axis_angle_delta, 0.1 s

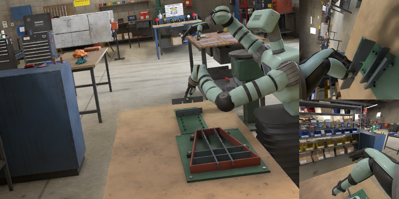R 503 -45 431, 54 51 -67, 75 -66 10, 81, tips 13 -10 103, 18 89 104, 3 90 105. L 552 -90 97, 45 2 -89, -7 100 -1, 1, tips 13 -33 104, 19 -46 106, 4 -47 105. Base. Camera 587 1932 646, 8 -96 -25, -99 -5 -13

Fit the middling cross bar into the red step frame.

right position: 0.0 0.1 0.0; rotation: -0.90 -0.38 -0.20 0.1
left position: -0.8 5.2 0.2; rotation: 0.49 0.85 0.20 0.3; gripper: 0.0; thumb: 0.2 -1.6 -0.7; index: -0.2 1.1 -0.5; middle: 0.0 0.5 -0.2
base: 0.0 0.0 0.0
